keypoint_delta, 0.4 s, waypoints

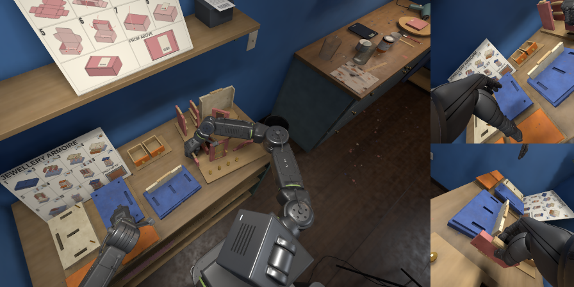R -78 936 508, 0 100 2, -86 1 -51, 6, tips 12 29 104, 20 47 105, 6 47 105, -8 34 48, -18 34 43. L -280 823 175, 0 100 0, 60 0 -80, 81, tips 13 10 103, 18 -89 104, 3 -90 105, -11 -90 102, -24 -88 86. Base. Camera 1069, 3 85 53, 100 -4 0

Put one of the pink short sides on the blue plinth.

R467509337497499497508499500t506534481i496481490m498483490r500500500l500500500 L500500500500500500500500500 B500500500
